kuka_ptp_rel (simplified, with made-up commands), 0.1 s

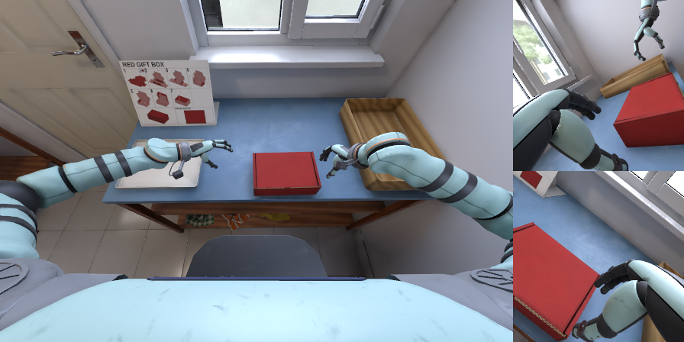R joints 22 67 -31 132 68 -82 86, 388 -226 933, -11 20 -97, 99 4 -10, 55, tips 13 5 105, 18 74 105, 3 73 106. L joints 41 62 -63 101 -38 21 104, 445 123 898, 3 -57 -82, -56 67 -48, 70, tips 13 2 104, 18 -81 106, 3 -80 105. Torso joints 295. Base. Head 0 56. Camera 100 0 1407, 50 0 -87, 0 -100 0

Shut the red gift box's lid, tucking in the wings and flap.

R: PTP_REL {A1 -0.92, A2 1.23, A3 0.89, A4 -0.21, A5 0.47, A6 1.47, A7 -1.27}
R: GRIP(55.5)
L: GRIP(69.6)
